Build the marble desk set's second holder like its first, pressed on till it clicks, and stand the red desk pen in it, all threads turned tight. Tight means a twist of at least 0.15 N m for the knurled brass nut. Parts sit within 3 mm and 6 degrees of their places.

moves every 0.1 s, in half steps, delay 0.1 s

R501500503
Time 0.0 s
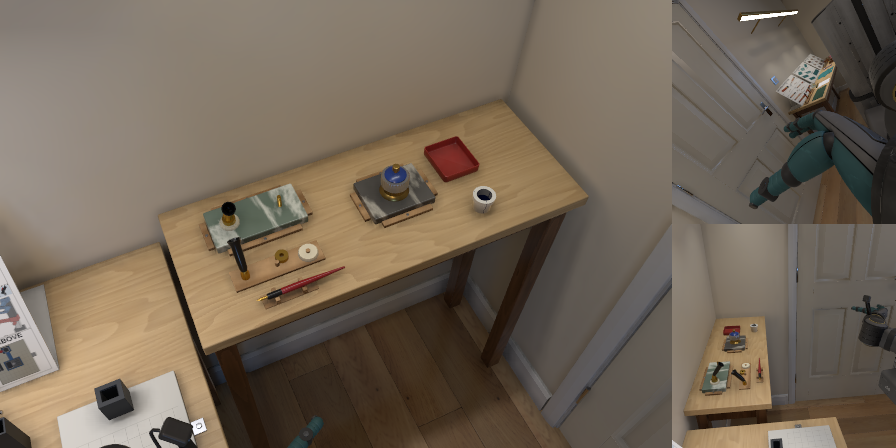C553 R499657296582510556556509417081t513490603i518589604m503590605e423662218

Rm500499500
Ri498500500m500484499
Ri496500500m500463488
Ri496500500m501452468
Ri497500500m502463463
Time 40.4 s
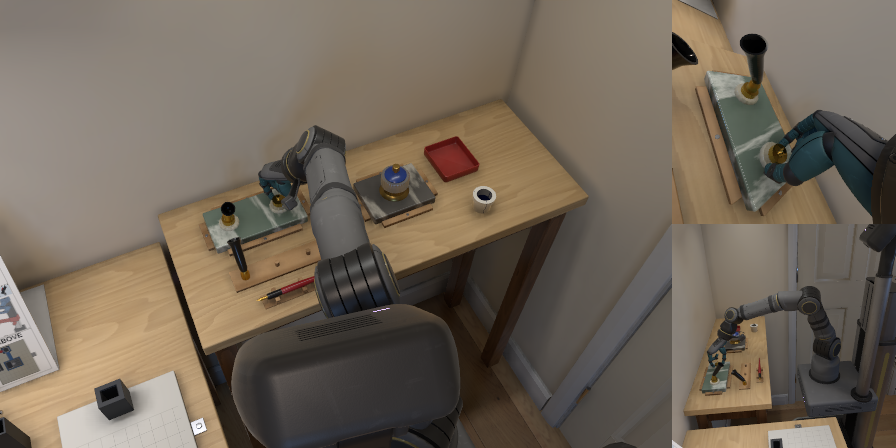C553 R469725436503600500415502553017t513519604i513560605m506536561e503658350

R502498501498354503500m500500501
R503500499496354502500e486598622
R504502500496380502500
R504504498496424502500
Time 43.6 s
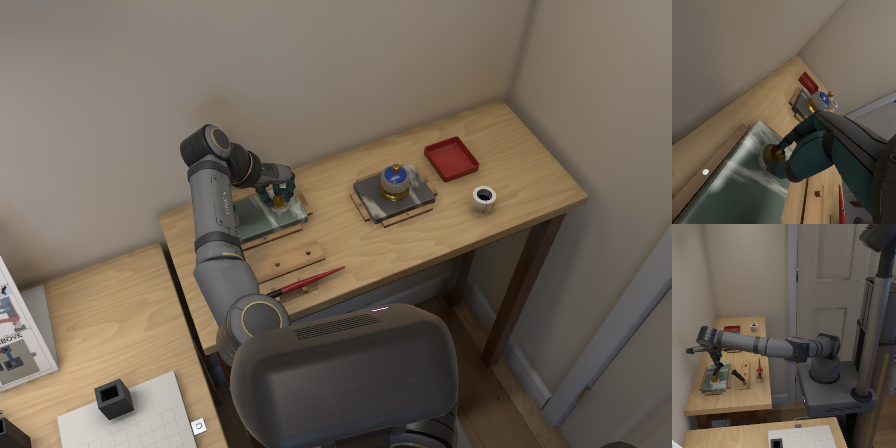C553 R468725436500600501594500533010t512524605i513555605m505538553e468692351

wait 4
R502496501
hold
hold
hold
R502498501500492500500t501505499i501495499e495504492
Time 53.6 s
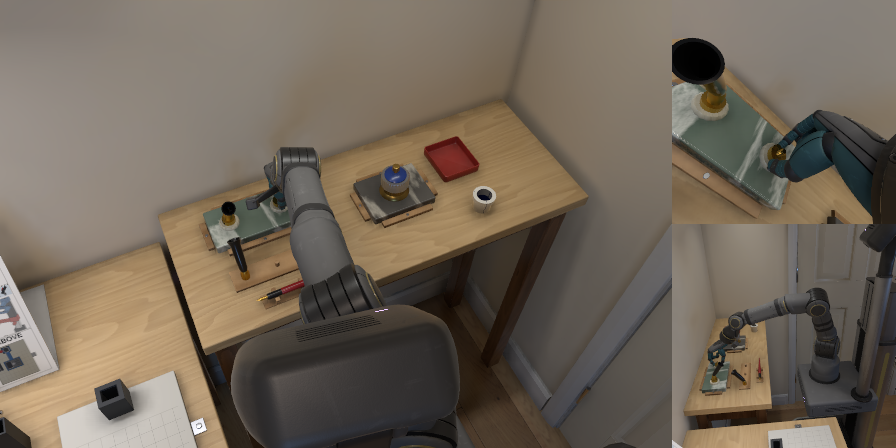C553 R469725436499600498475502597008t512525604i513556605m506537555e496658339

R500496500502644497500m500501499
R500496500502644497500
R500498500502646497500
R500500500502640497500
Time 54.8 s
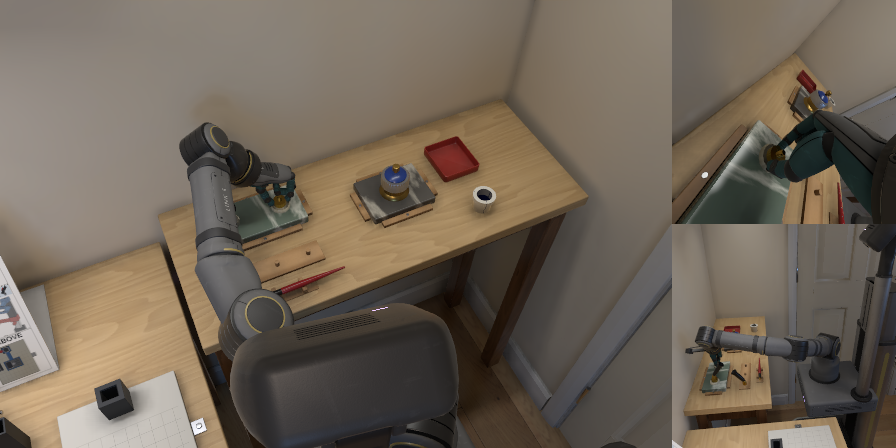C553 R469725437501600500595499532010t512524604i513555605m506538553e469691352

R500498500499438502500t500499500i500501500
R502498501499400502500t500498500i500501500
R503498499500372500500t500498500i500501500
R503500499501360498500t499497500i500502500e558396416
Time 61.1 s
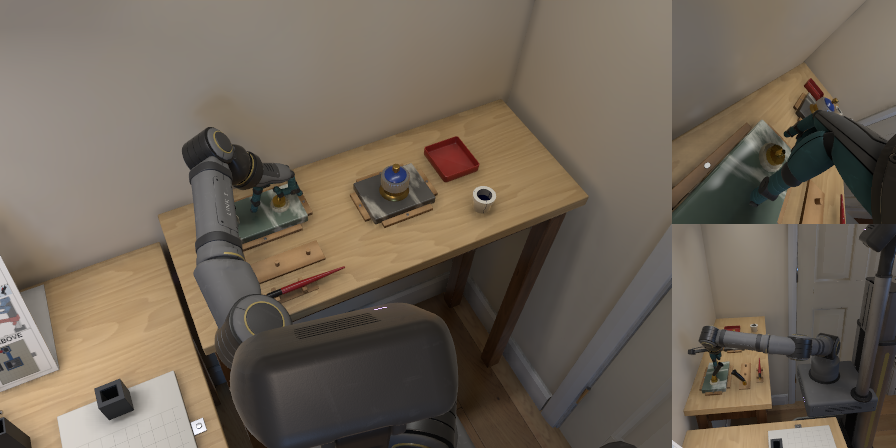C553 R468725437500600500587500549053t513493604i513580606m505537562e469687346

R504498500501368498500t500511487i500492489
R504502500501368498500t500510489i501490494
R504502500501368498500t500511493i501490496
R503504499500370500500t501510497e653396536
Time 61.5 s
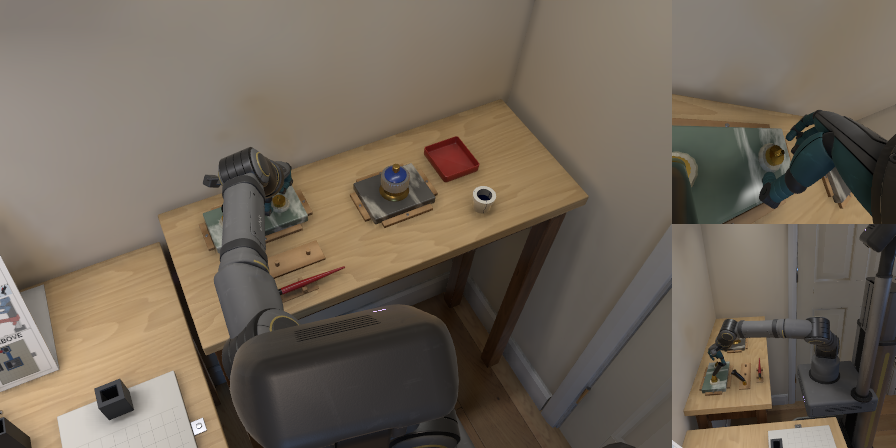C553 R469724437500600499530501595032t513508594i513567593m505537562e478671334

R502502501499370502500t501508499
R502496501501370503500t500504499i501492498m500500499
R501488503502368504500t499497500i500498500m500500501
R501486503502368504500t500500499
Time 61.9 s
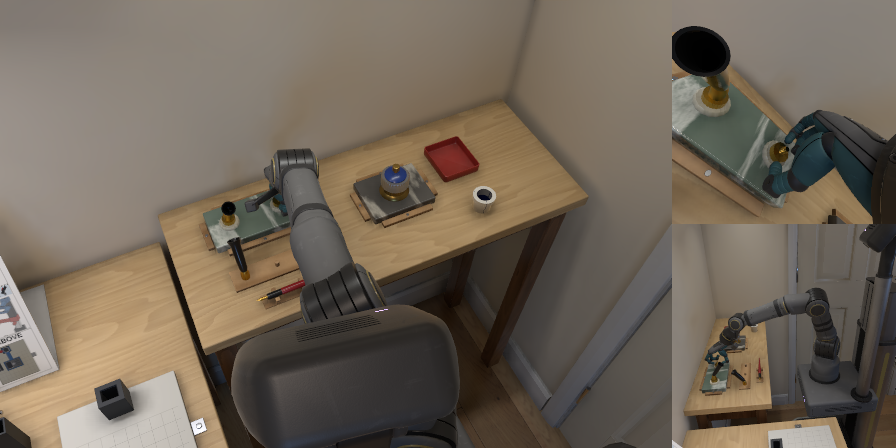C553 R469726436502600498457503590018t514518591i514560591m505537562e502657343

R500490504502368504500t501502500m500500501e496526581
R500494504500368504500e478544593
R498498503500366504500t500505499i501494498m500500499
R499500502498366503500t501512496i503487495m500500497
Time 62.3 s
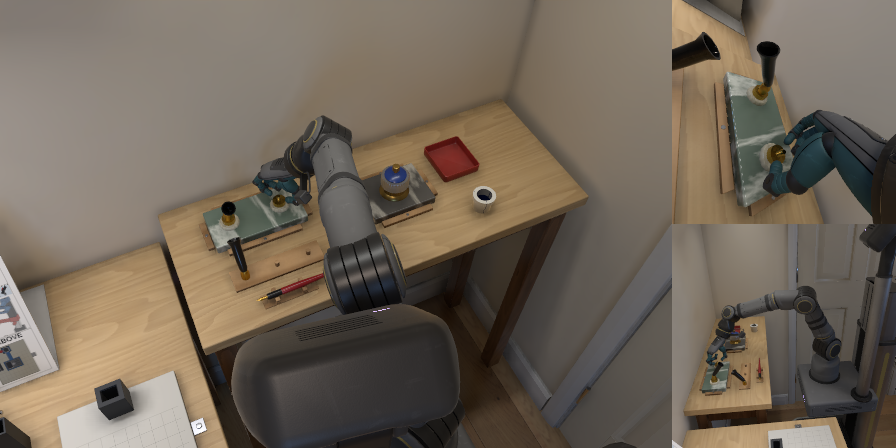C553 R469724437502600500407502535017t514519590i514559591m505536563e505659355

R500500500496368502500t499500500i500501500m500500499
R503504499496376502500t500497501i499505502m500500501
R504516500497412501500
R504528500497452501500
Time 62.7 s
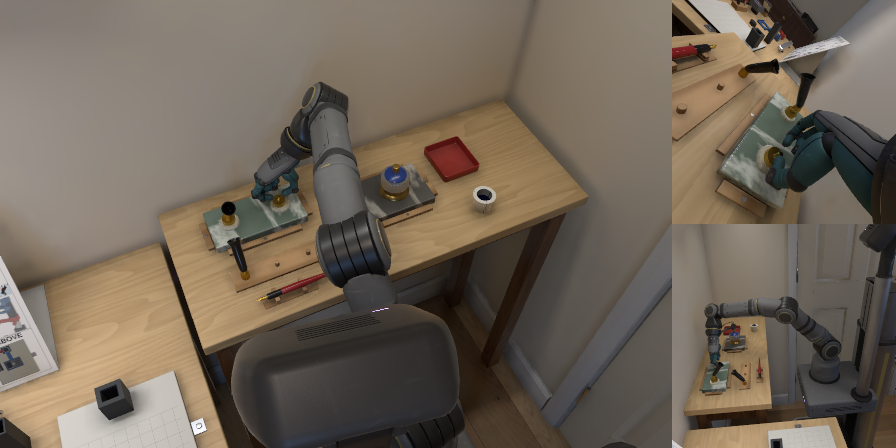C553 R468724437501600501408501461011t514523590i515556590m505536561e502672372

R503526499
hold
hold
hold
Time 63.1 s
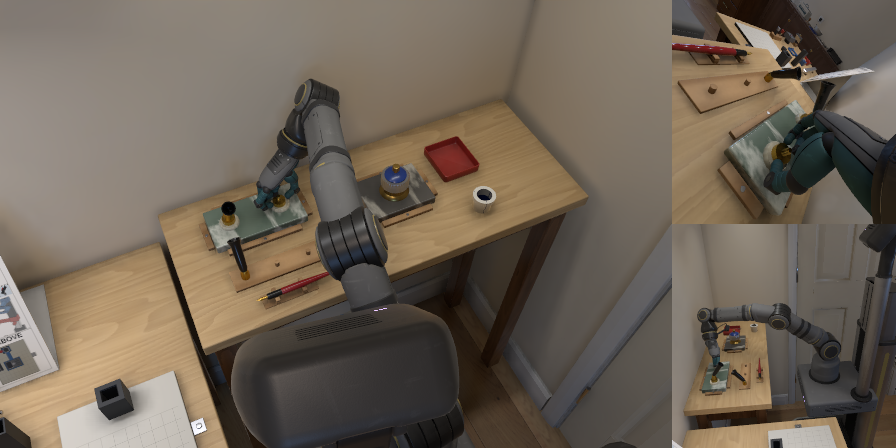C553 R468728437500600501418501443015t514520590i514559591m505536562e502677378

Rt500503500i500497500
Rt500505500i500495500
hold
Rt500499500i501495500
Rt500504498i501496498m500500499
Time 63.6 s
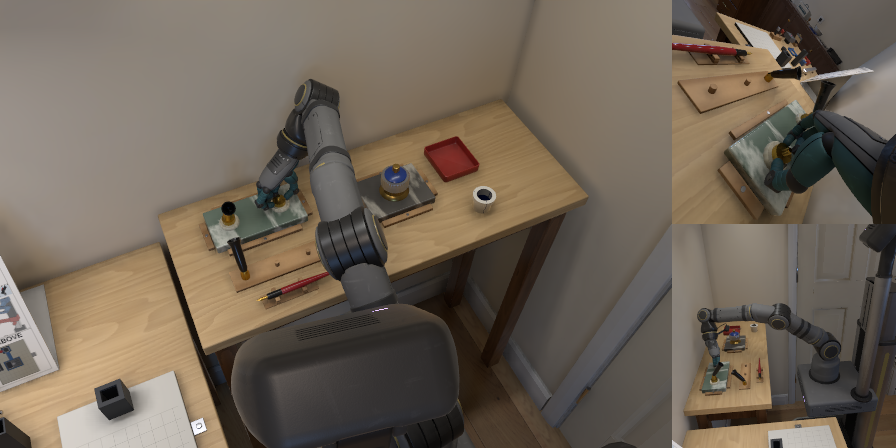C553 R468728437501600500418501443012t514521591i515555592m505536562e502677378

Rt501509496i502491495m500500497
R502500501500506500500t501514494i502488493
R502500501500542500500m500500497
R502500501502582501500t501512495i502488494m500500497e501436436
R502500501502614501500t501511496i502489495
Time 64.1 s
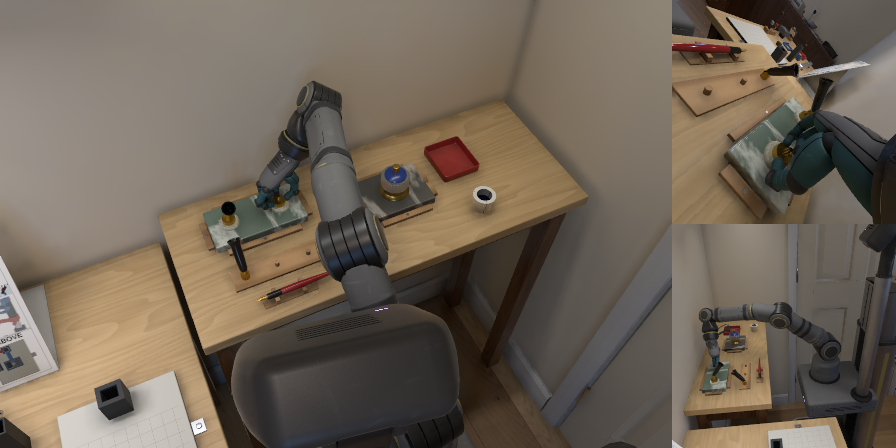C553 R468728437501600500412501453011t514522590i514555591m505537559e502676376

R504500500499626502500t501512496i502488495m500500497
R504500500499630502500t501513495i502487494
R504500500499630502500t501514494i503486493m500500498
R506500499500632500500m500500498
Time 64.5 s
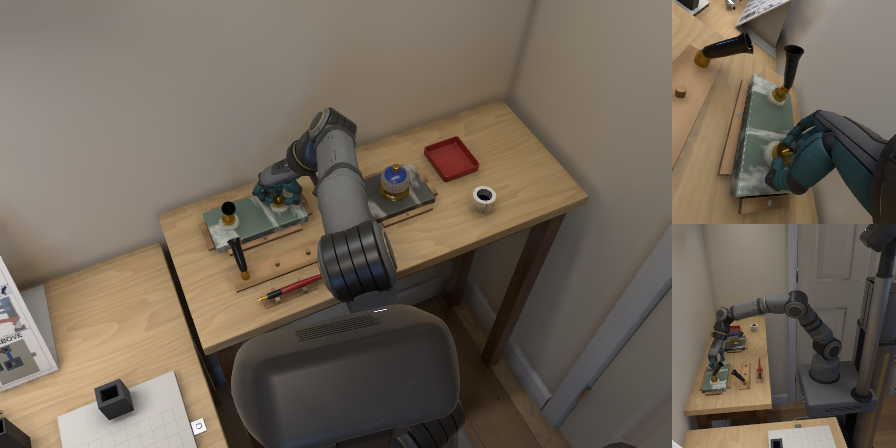C553 R468728437501600500403501523011t514523590i514555592m505537555e503663361

R506500499500632500500e504468412
R504502498500630500500
R501502498502630501500m500501499
R501502498503630499500e383542423
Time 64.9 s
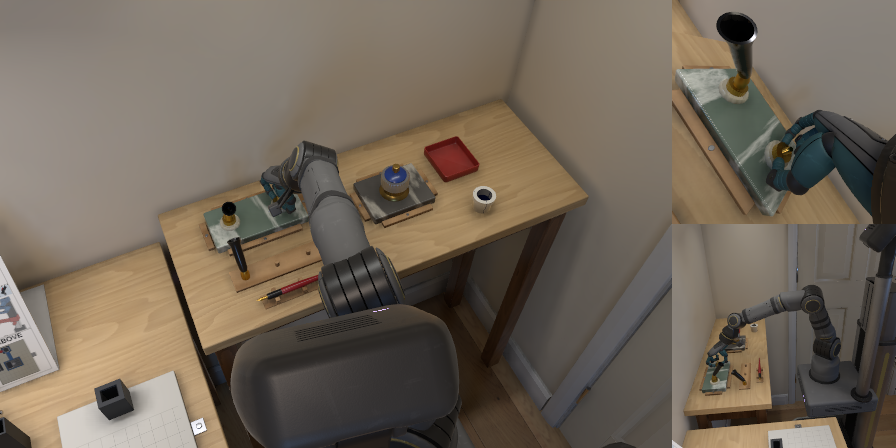C553 R469728437501600499446501584011t513523590i516556592m505537554e504657346

R501500498503630499500
R501498498504630498500
R498498499504630498500
R498498499502632497500
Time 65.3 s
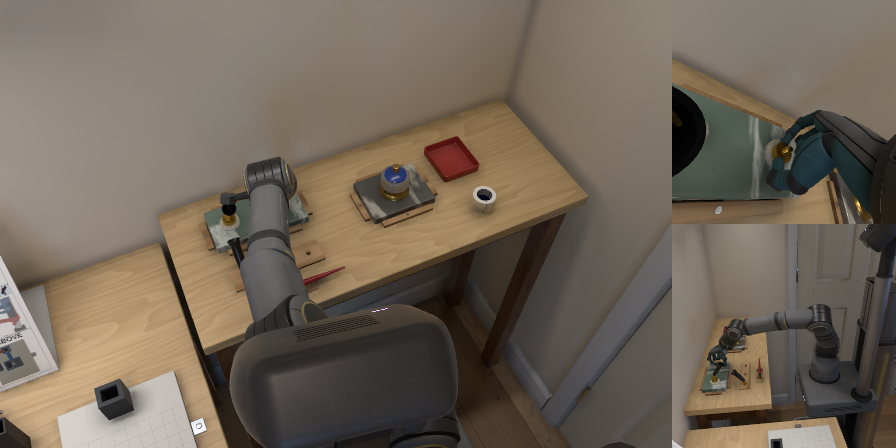C553 R469728436499600499518501598011t514523590i517556592m505538553e484666335

R498498499501632498500
R498500499501632498500t504513494
R498500499501624498500
R498500499499588497500
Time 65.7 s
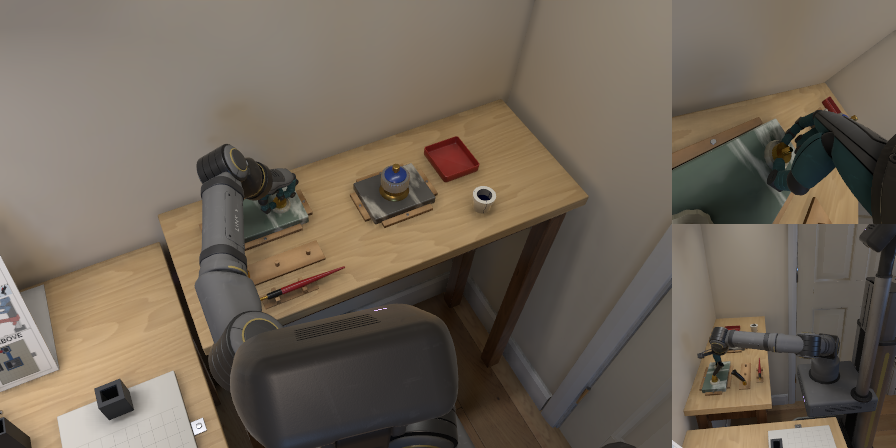C553 R469728436499600500581500559011t513523591i517555592m505538553e469685340

R499500497498548499500
R499500497498518499500t504511495i500487493m500500499
Rt504509496i500489494
Rt504511496i501488494
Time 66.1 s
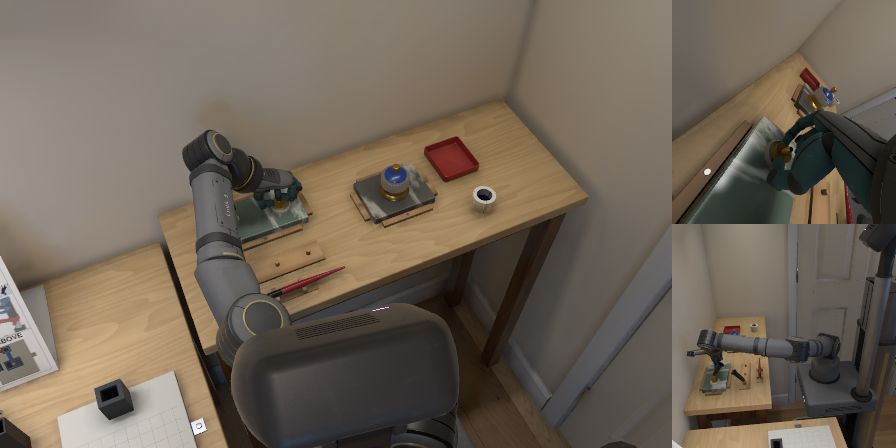C553 R469728436500600501595500532010t513524590i515555592m505538553e468691351

Rt504512495i502487493
R498500499498494499500t502506498i500493497e496506495
R500500500498486499500t499500500i499500500
R500500500498466499500t500499500i500501500
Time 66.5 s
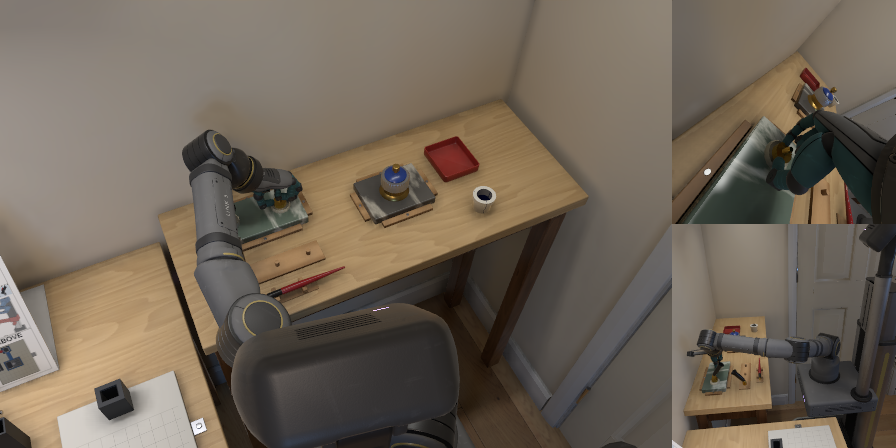C553 R469728436500600501594499533010t513524590i515555592m505538552e468692351

R500500500500440500500t499498500i500502500
R500500500500420500500t500497500i500502500
R501500498500408500500t500497500
R503500499501404498500t500498500i500501500
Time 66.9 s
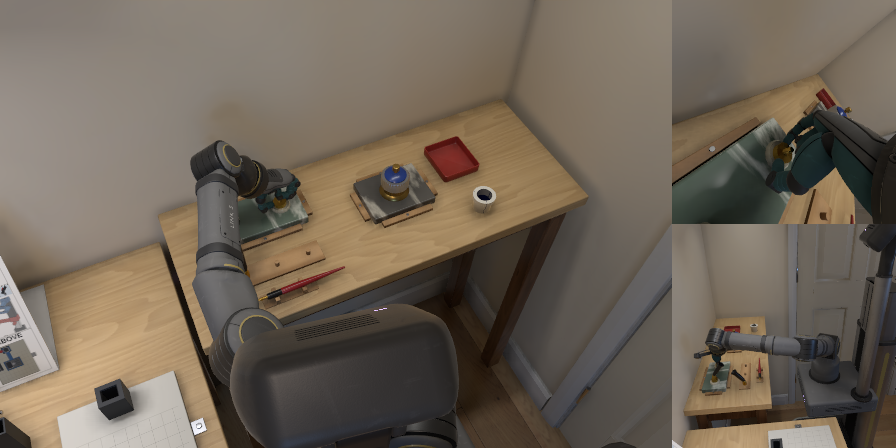C553 R468728436500600500578500562014t513521590i515558592m505538552e468688343

R503500499501402498500i500501500m500500501e544426450
R502500501501420498500m500499505
R502500501501450498500t501500500m500500506
Ri500500499m500500505
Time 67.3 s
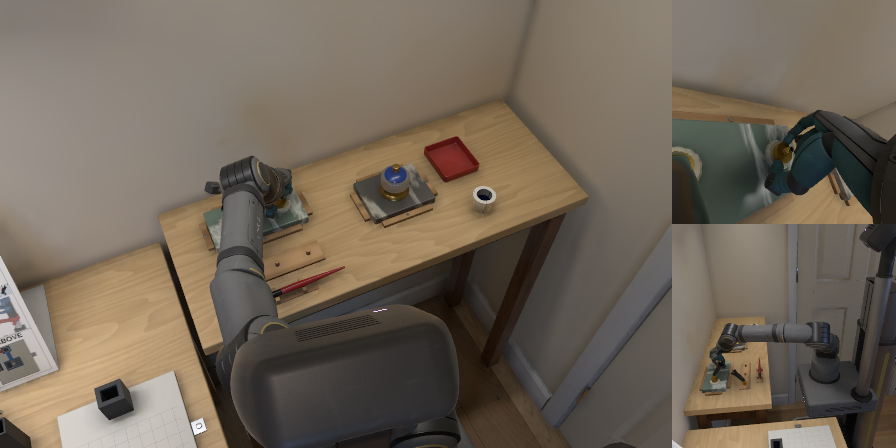C553 R469728436500600500537500593016t513520590i514559592m505537555e474676334

R502500501500494500500m500500505
Rm500499504
Rm500500502
Rt501503500i500497500m500500503
Rt501505500i500495500m500500502
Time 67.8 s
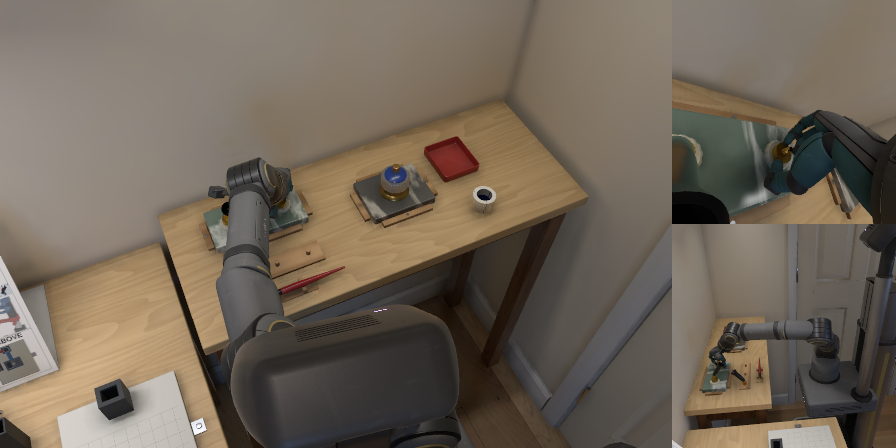C553 R469728436500600501531499595015t514520590i515559591m505536560e476674333

hold
Ri500501500
Rt500501499i501497499
Rt500506497i501492496m500500498
Rt500511495i502487494m500500497
Rt501512495i502487494
R500500500500508500500t501511496i502489495m500500497
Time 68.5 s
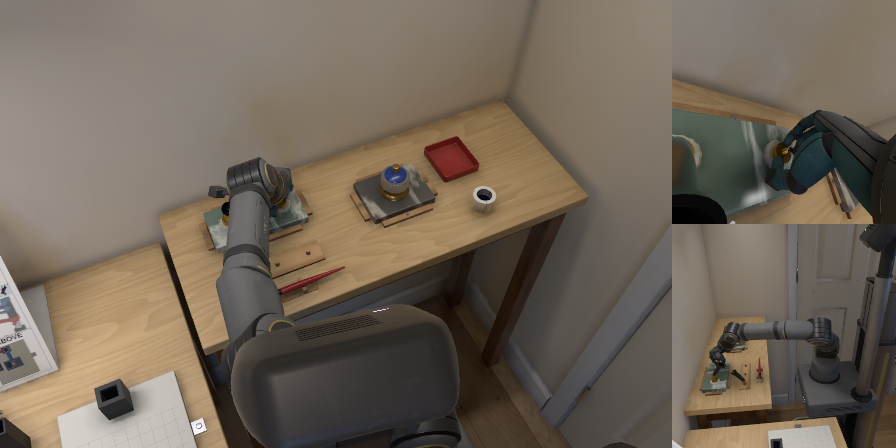C553 R469728436500600501532499595010t514523590i515555591m505536560e476674333

R500500500500546500500t501512495i502488494
R500500500499590502500m500500497
R500500500500624500500t502510496i502489495
R501500498500632500500t502505498i501493498m500500497
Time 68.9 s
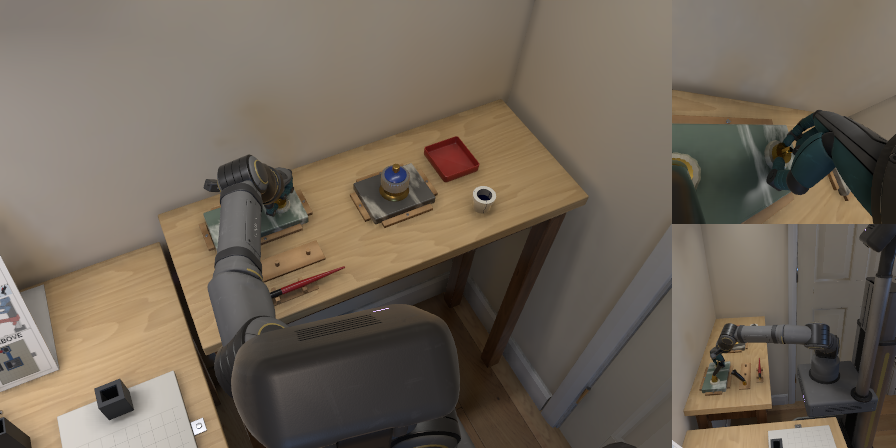C553 R469728436500600500551500586010t513524590i515555591m505536557e471679335

R501502498501598498500t503504498i501495498
R502502497t504505498i501493497m500500498
Rt505507497i501491496m500501498
Rt505508497i501490496
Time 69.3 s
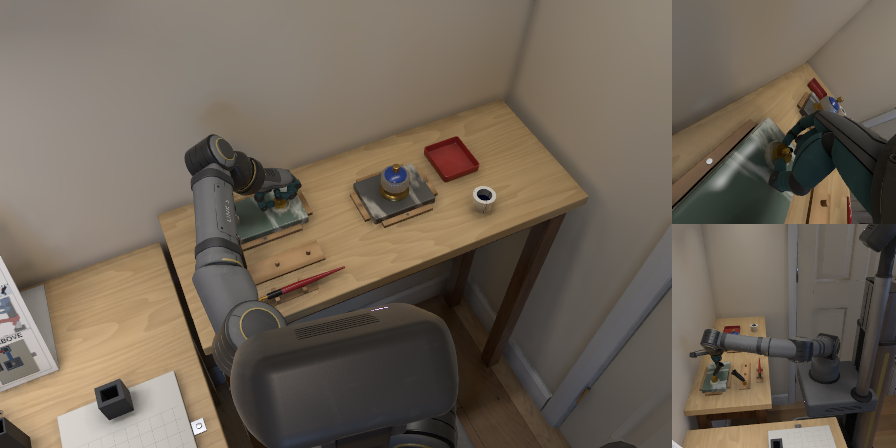C553 R469728437501600501591499542010t511524590i515556592m505536554e467691348

Rt504510496i501488495
Rt504511496i501487494
Rt502506498i500493497
Rt500501500i501500500
Rt500499500i500501500
Rt500498500i500502500
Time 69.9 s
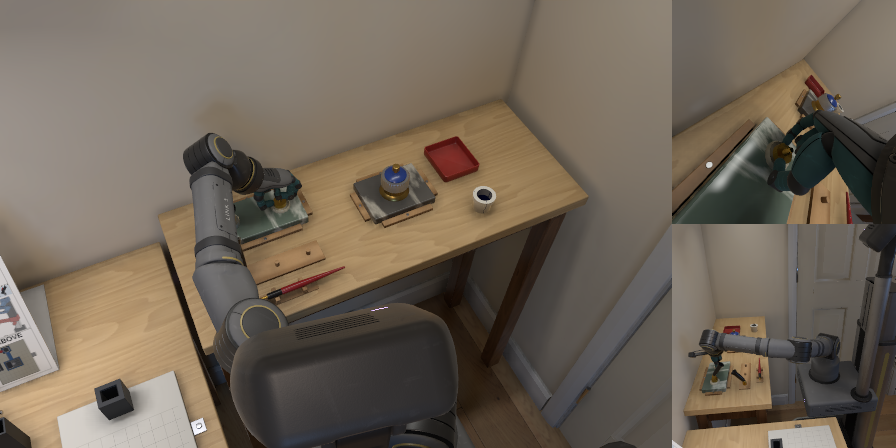C553 R469728437501600500591499540011t512523590i516556592m505537553e468691348

Rt500497500i500503500
Rt500496500i500503500
Rt500494500i499506500m500499504
Rt501495500i498504500m500500505
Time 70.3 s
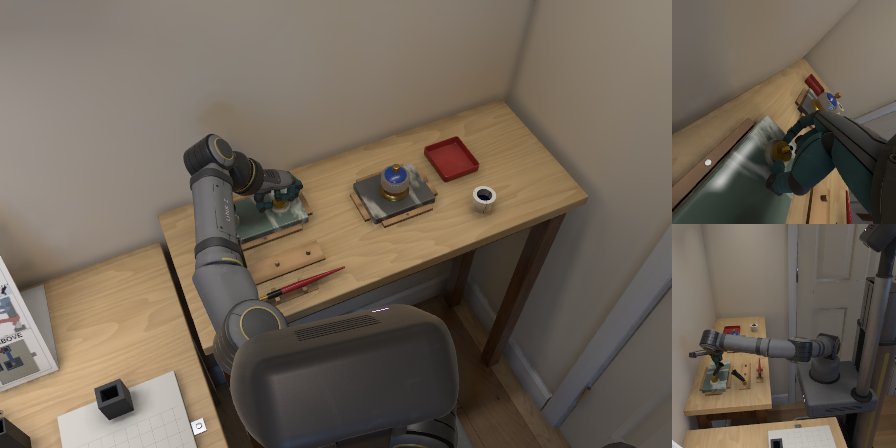C553 R469728436501600500592499540017t512520590i516560592m505537553e467691348

Rm500500506
Rm500500505
Rm500500504
Rm500500503
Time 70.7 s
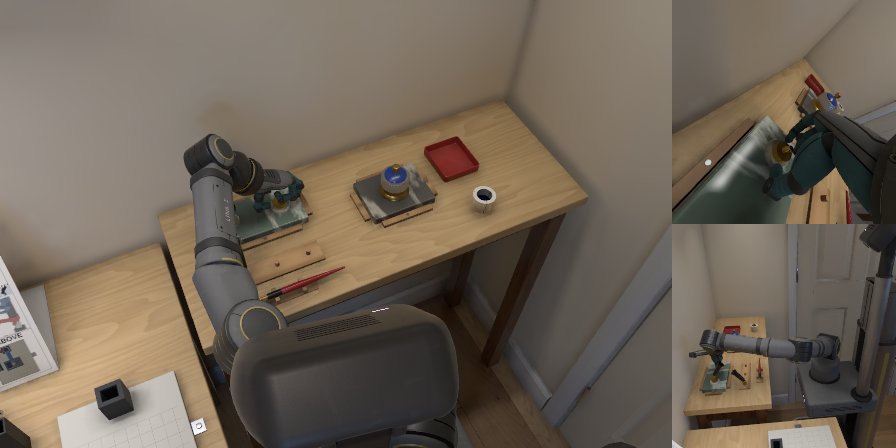C553 R469728436500600500591499540022t513515590i514563592m505537560e467691348

R500496500m500500502
R500494500
R502490501m500500502
R502484501m500500501
R502474501
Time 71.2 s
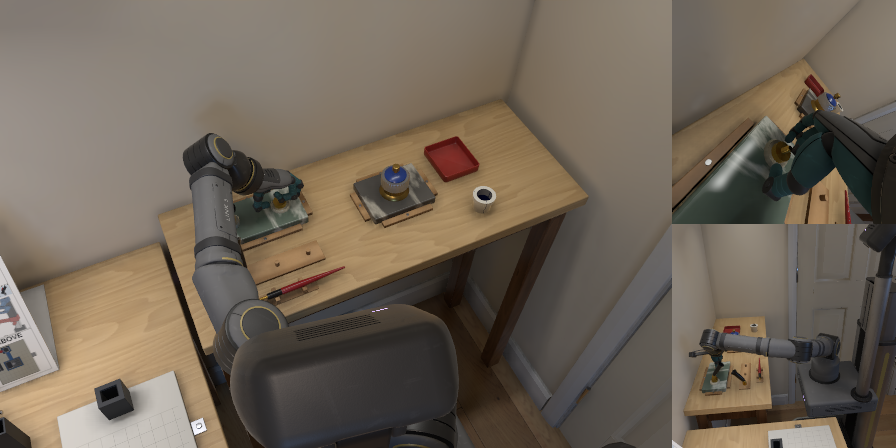C553 R468727436500600500591499540022t513515590i514563592m505537562e468691348

R502466501
R503458488500502500500
R505452463497504501500e501484477
R503450433496504500500
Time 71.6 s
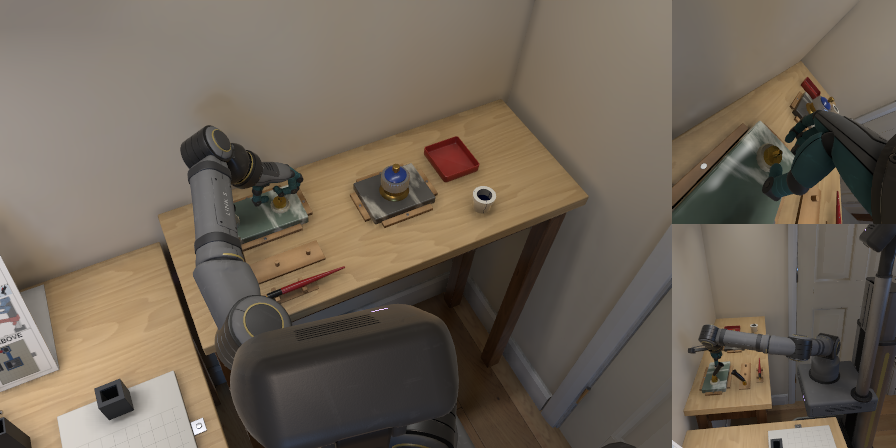C553 R469722436501600500592499540022t513515590i514563592m505537563e469689349

R498450406496504500500
R489458391497504498500
R478474382495506497500
R465496385
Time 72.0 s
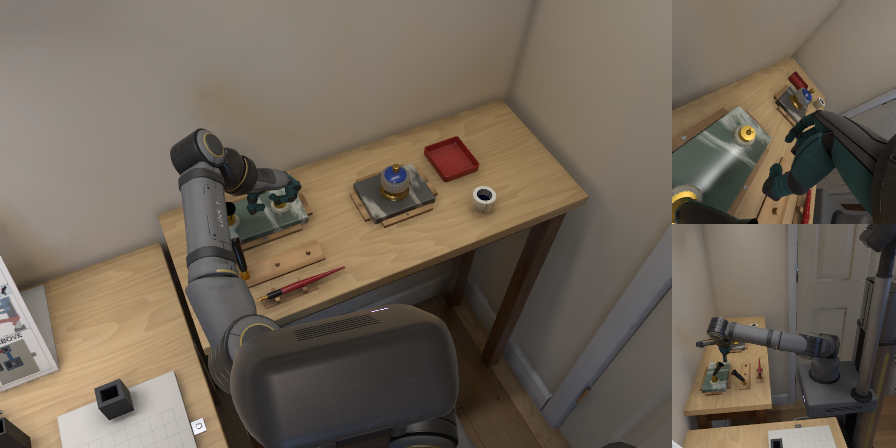C553 R468714422500600499592500538022t513515590i514563592m505537563e468685337

R453520389494506498500
R447534404494506498500
R450540425494506498500
R463532450
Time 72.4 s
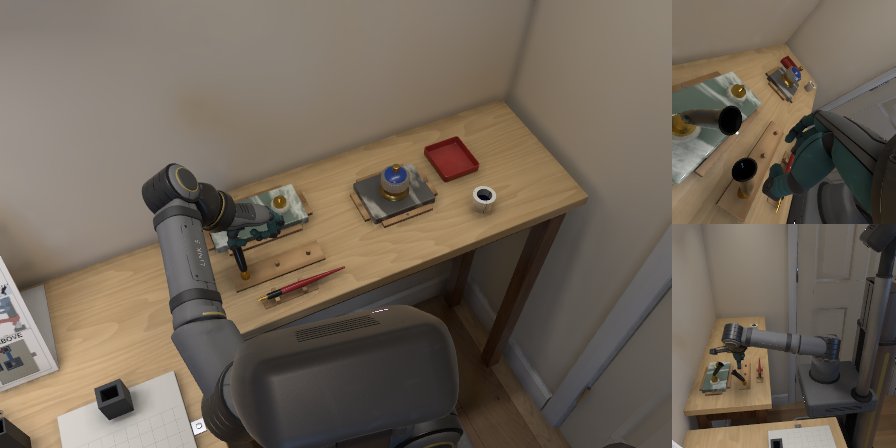C553 R461716403501600497594500535022t513515590i514563592m505537563e468685323

R480520473497502498500
hold
hold
hold
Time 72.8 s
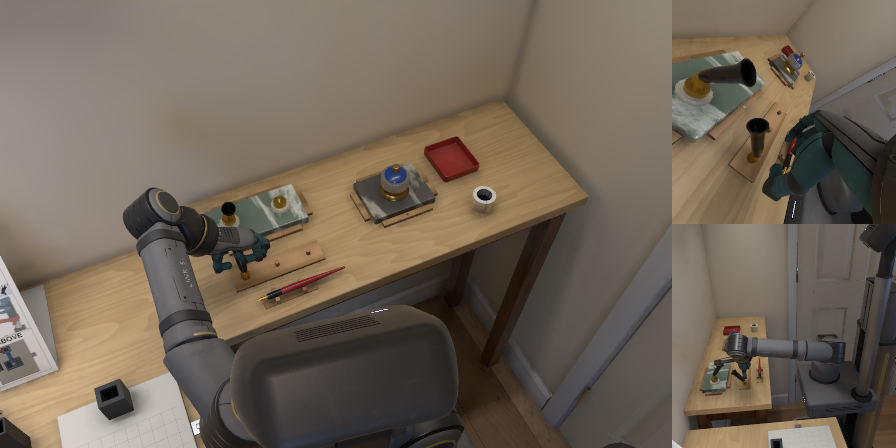C553 R456720397503600495594499534022t513515590i514563592m505537563e468687320

hold
Rt501500501i500501501
Rt501496507i500506508m500501509
Rt501487513i502516513m499512529
Rt502479512i505522511m499531539
Rt500479506i504518504m500549532
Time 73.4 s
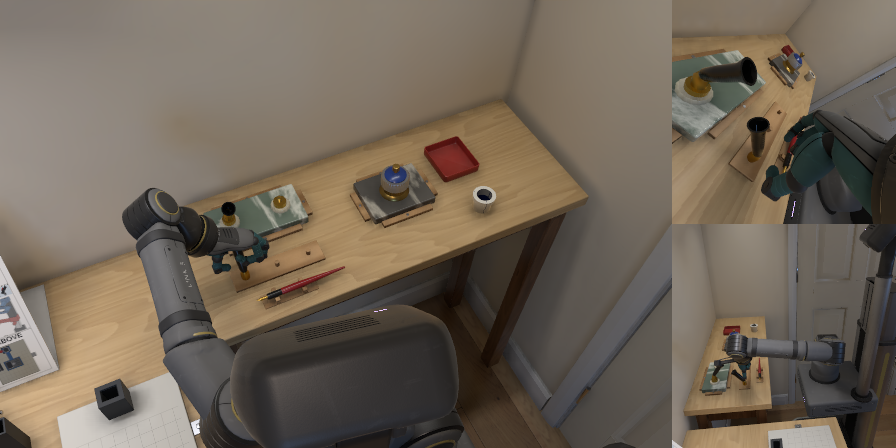C553 R456720397503600495594499534030t514511597i514571600m505537574e468687320

Rt499487501i505509500m501541515
Rt498494500m501526503
Rt499497500
Rt499498500
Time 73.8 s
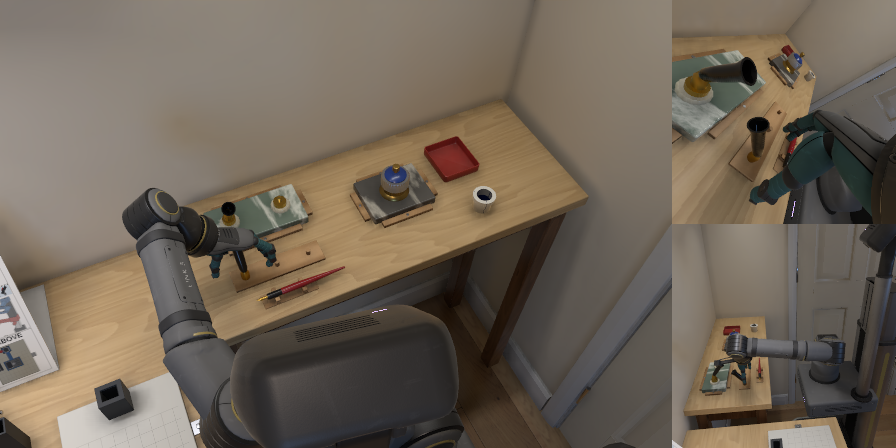C553 R456720397503600495594499534081t514491603i519588605m505585606e468687320

Ri500501500
R501504503t500510501i500494501m500495500
R500510504t500511501i500489501m500489500
R500518507t500514501i500489500m500489500e493512503
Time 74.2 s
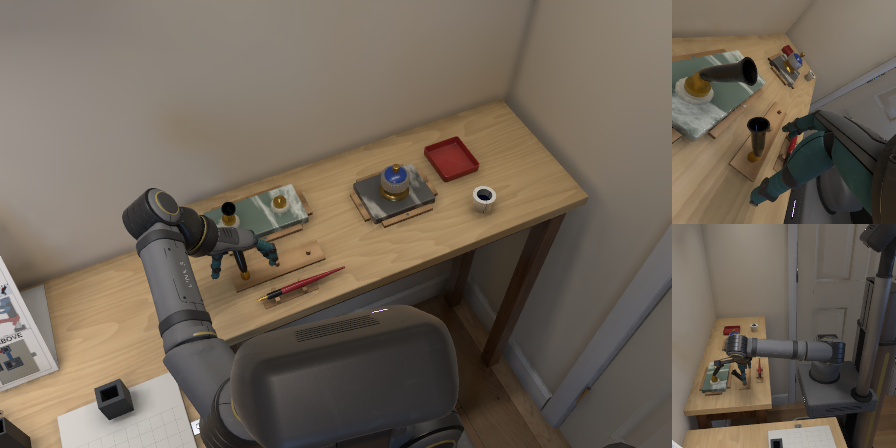C553 R456720397503600495594499534079t513494604i520585606m505586606e468687320

R499524509t500512500i500493499m501489500e492516502
R498530511t500512500i500493499m501488500
R498532511t500512500i500489500m500488500
R499528509t500512500i500488500m500488500
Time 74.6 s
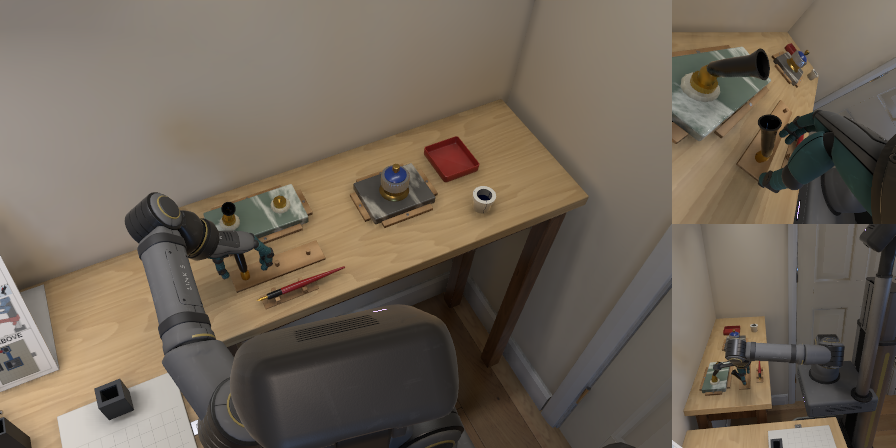C553 R456725398503600494594499534051t513509605i520573605m506571606e466689320

R500520507t500511500i500488500m500488500
R501512506t500503500i500495500m500494500
Rt500503500i500494500m500495500
Rt500503499i500497499m500497499
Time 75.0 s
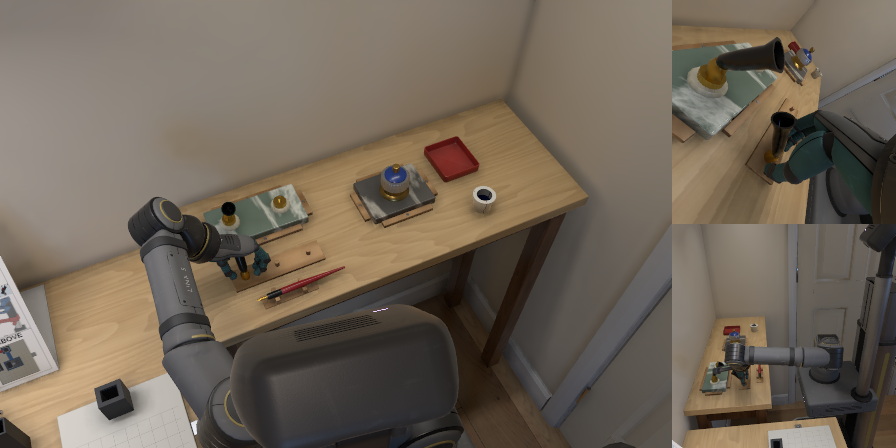C553 R455728399503600494594499534029t513519605i520561606m506560606e466691321

Rt501516496i499491498m500491497
Rt500502500i500498500m500498500
Rt501512497i499493499m499494498
Rt499494501i501502501m500504501
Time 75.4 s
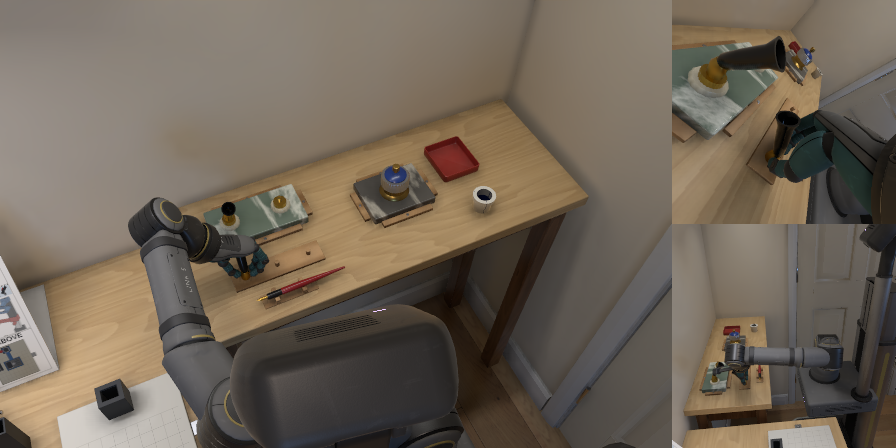C553 R455728399503600495594499534016t513526603i519555605m506554604e466691321

hold
R502500501i501501501m500501502
Rt500498501i500496500m500497501
Ri500495500m500495500
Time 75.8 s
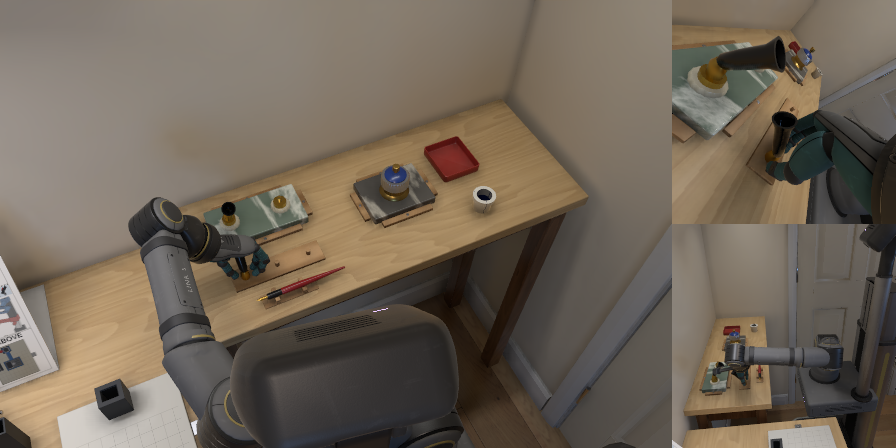C553 R455728399503600495594499534021t512522604i520555605m505556605e466691321

Ri500495500m500494500
Ri500495500m500495500
Ri500495500m500495500
Ri500500499m500494500
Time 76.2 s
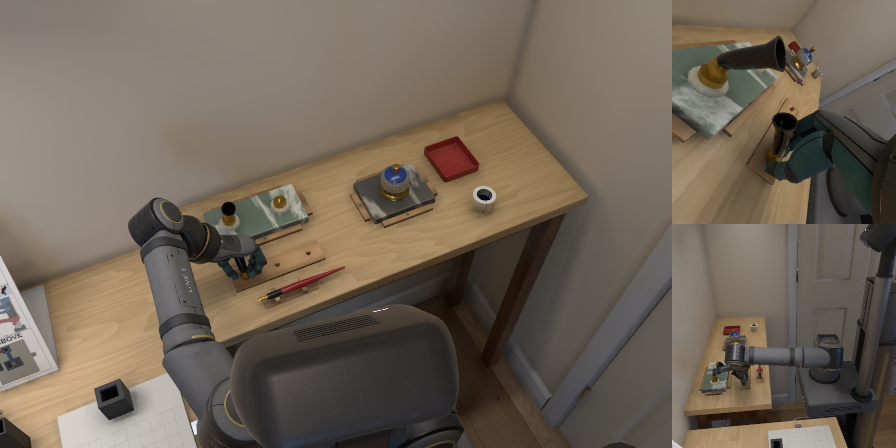C553 R455728399503600495594499534015t513522605i520550606m505549606e466691321

Rt500502499i499498499m500499499
Rt501506499i499496499m500498498
Rt501511497i499494498m500496497
Rt501514497i499492498m500494497
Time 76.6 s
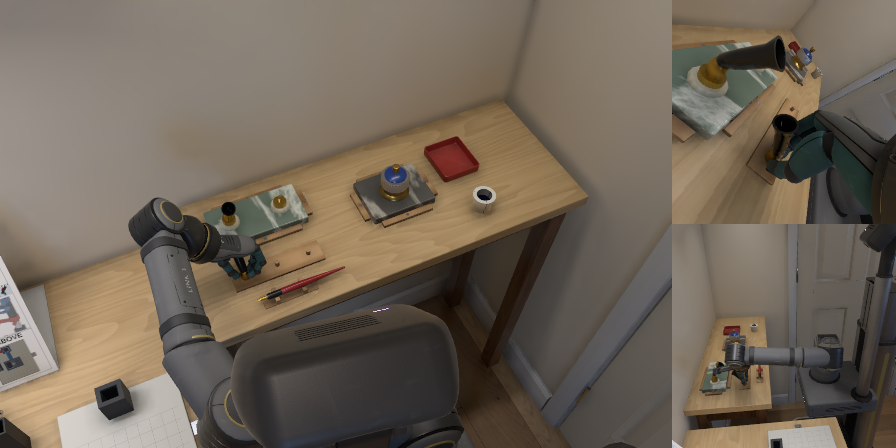C553 R455728399503600495594499534011t513525604i520549606m505548605e466691321

hold
Rt501511497i498492497m499493497
R501494503
R501488503
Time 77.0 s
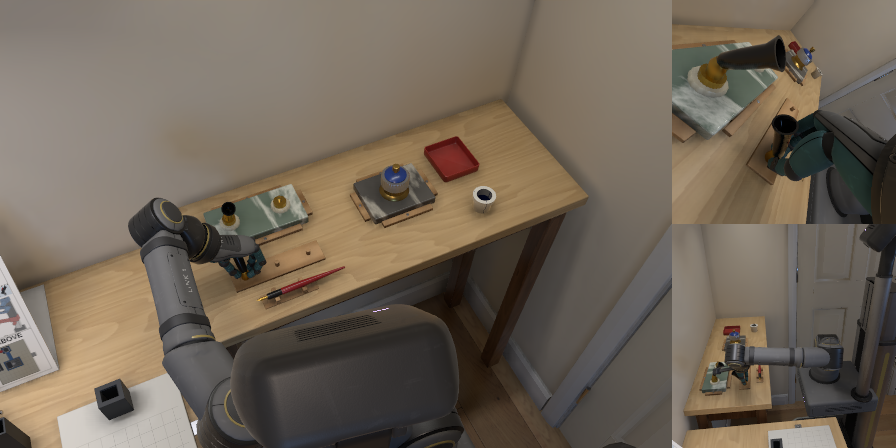C553 R455728399503600495594499534008t513527604i520548606m505547605e466691321

R502478501
R503472502500498500500
R515464517501486503500
R533458538501470503500
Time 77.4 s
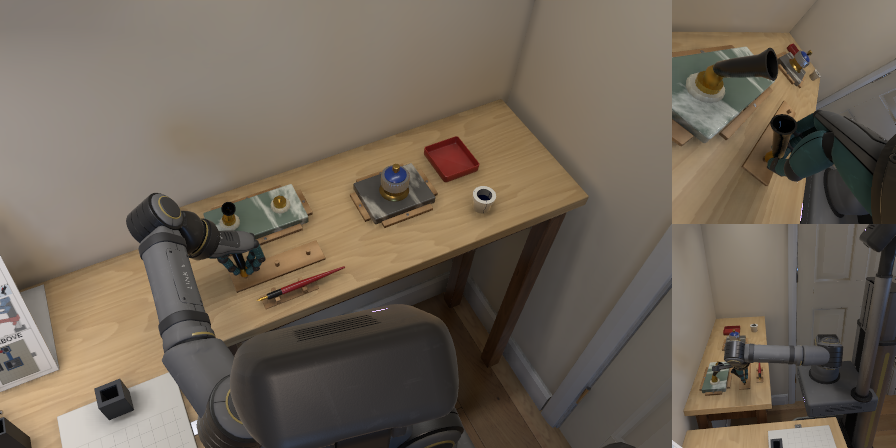C553 R456725399503600495594499534008t513526604i520548605m505547605e466690321

R549452560502458504500
R555450578503452502500
R552456593503450502500
R546464603503450502500
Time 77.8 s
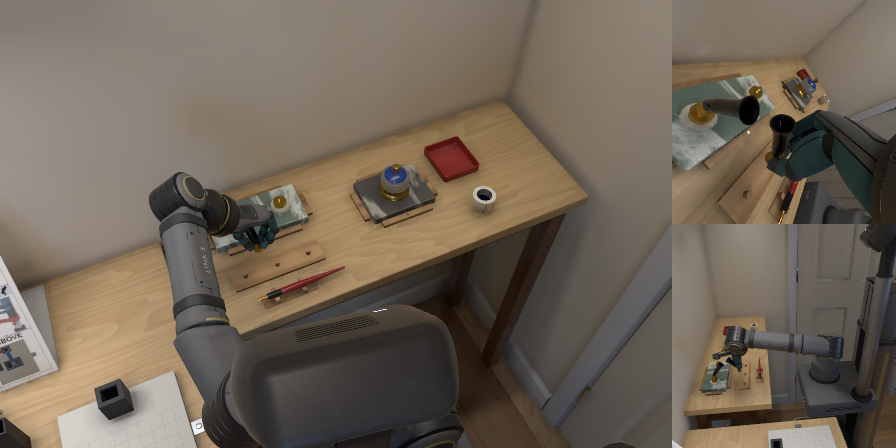C553 R463717409502600496583501555008t513526604i520548605m505547605e469684322

R535476613505450503500
R524488615505450503500e516476560
R511498605505448503500
R504504586505446503500
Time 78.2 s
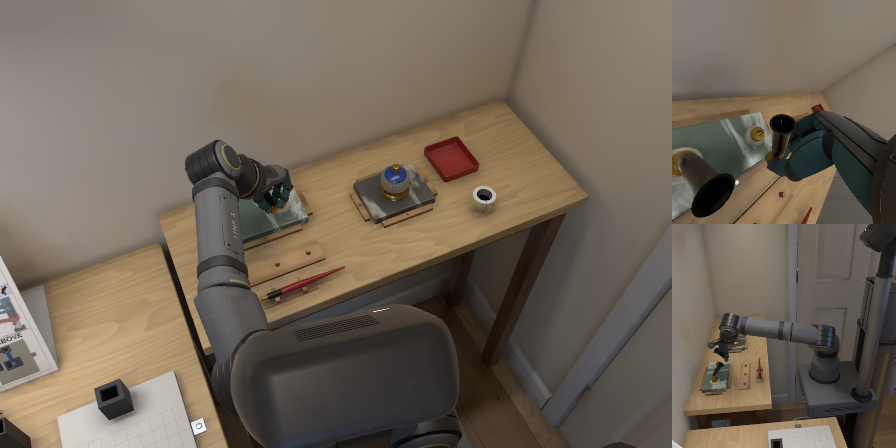C553 R468714427501600498564501577008t513526604i520548605m505547605e473678330

R500504555505424503500
R501504529503396502500
R501504510502374501500
R501508503500366500500
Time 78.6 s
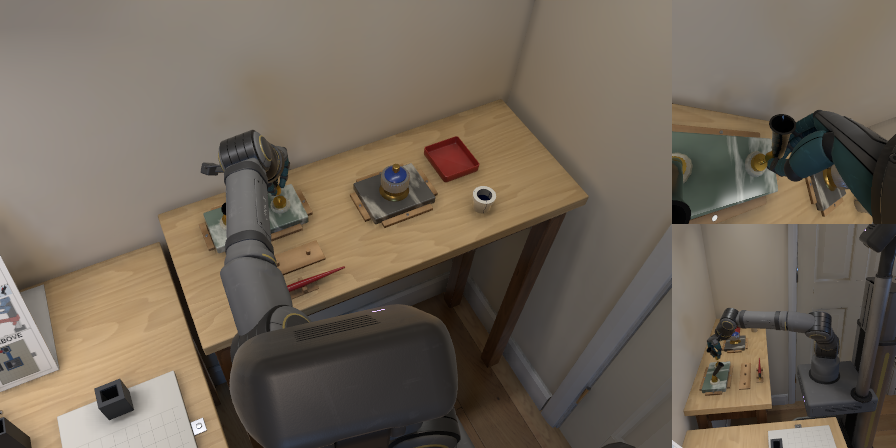C553 R468714436501600499522501597008t513526604i520548605m505546605e479670334

R500508500499364502500
R500502500501362503500e621452563
R500494500502360504500
R499494502502360504500
